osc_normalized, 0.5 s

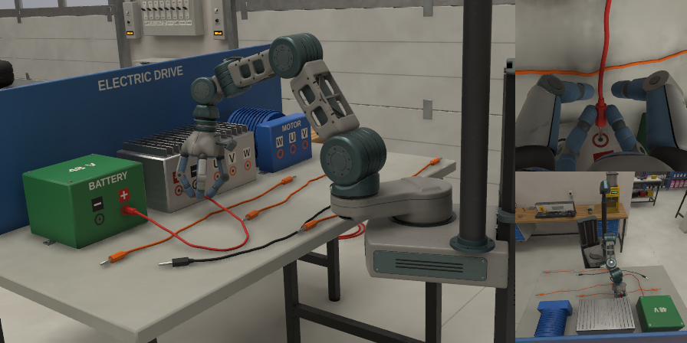R 621 7 912, 10 18 -98, 90 41 16, 27, tips 0 -26 155, 32 0 153, 0 19 157, -20 0 157. Base. Camera -110 1549 1431, 33 -90 -27, -94 -33 -6

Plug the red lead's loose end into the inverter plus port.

[0.096, -0.033, -0.002, 0.000, 0.000, 0.000, 0.85, 0.000, 0.000, 0.000, 0.000, 0.000, 0.000, 0.000, 0.000, 0.000, 0.000, 0.000, 0.000, 0.000, 0.000, 0.000]
